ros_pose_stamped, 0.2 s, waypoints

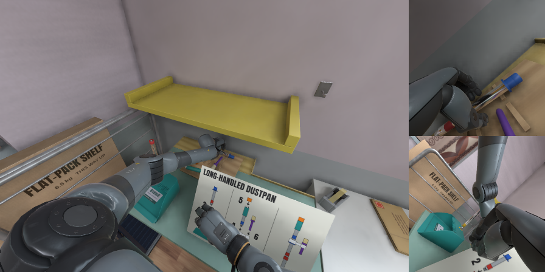R 293 151 1004, 32 59 -74, 12 75 65, 0, tips 14 40 121, 24 49 124, 6 51 125, -13 51 121. L 769 279 851, 20 -2 -98, -97 10 -21, 37, tips 17 -20 123, 26 -73 125, 6 -73 124, -15 -73 121. Head 29 38. Camera 126 42 1505, 69 38 -62, 48 -88 0
right_pose: {position: {x: 0.2928, y: 0.1506, z: 1.0036}, orientation: {x: 0.112, y: 0.927, z: 0.332, w: 0.133}}
right_gripper: {position: 0.0000}
right_thumb: {thumb_x: 0.0140, thumb_y: 0.0404, thumb_z: 0.1212}
right_index: {index_x: 0.0237, index_y: 0.0494, index_z: 0.1245}
right_middle: {middle_x: 0.0056, middle_y: 0.0509, middle_z: 0.1245}
right_ring: {ring_x: -0.0129, ring_y: 0.0513, ring_z: 0.1212}
left_pose: {position: {x: 0.7689, y: 0.2790, z: 0.8513}, orientation: {x: -0.667, y: 0.737, z: -0.078, w: 0.068}}
left_gripper: {position: 0.0366}
left_thumb: {thumb_x: 0.0172, thumb_y: -0.0199, thumb_z: 0.1231}
left_index: {index_x: 0.0259, index_y: -0.0731, index_z: 0.1246}
left_middle: {middle_x: 0.0056, middle_y: -0.0728, middle_z: 0.1243}
left_ring: {ring_x: -0.0149, ring_y: -0.0732, ring_z: 0.1208}
head: {pan: 0.504, tilt: 0.664}

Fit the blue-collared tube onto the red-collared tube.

right_thumb: {thumb_x: 0.0139, thumb_y: 0.0396, thumb_z: 0.1207}
right_index: {index_x: 0.0236, index_y: 0.0528, index_z: 0.1253}
right_middle: {middle_x: 0.0056, middle_y: 0.0502, middle_z: 0.1245}
right_ring: {ring_x: -0.0126, ring_y: 0.0514, ring_z: 0.1212}
left_pose: {position: {x: 0.7690, y: 0.2791, z: 0.8511}, orientation: {x: -0.668, y: 0.737, z: -0.079, w: 0.068}}
left_gripper: {position: 0.0361}
left_thumb: {thumb_x: 0.0176, thumb_y: -0.0196, thumb_z: 0.1230}
left_index: {index_x: 0.0257, index_y: -0.0731, index_z: 0.1246}
left_ring: {ring_x: -0.0149, ring_y: -0.0726, ring_z: 0.1207}
